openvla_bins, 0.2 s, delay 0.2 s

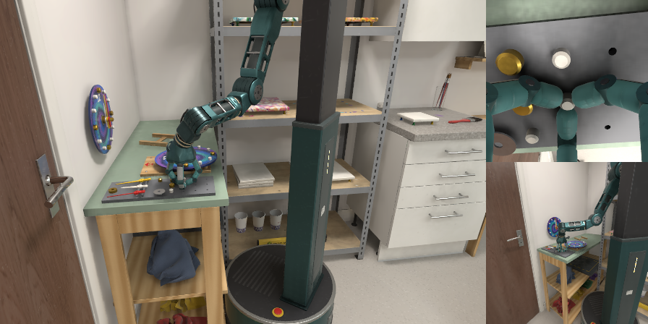R -196 80 1032, 1 93 37, 89 17 -42, 11, tips 0 -13 137, 12 7 137, -12 7 136. Base. Camera 1330, 0 -93 -38

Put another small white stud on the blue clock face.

128 114 126 128 130 129 0 128 133 124 122 125 123 135 125 123 128 128 128
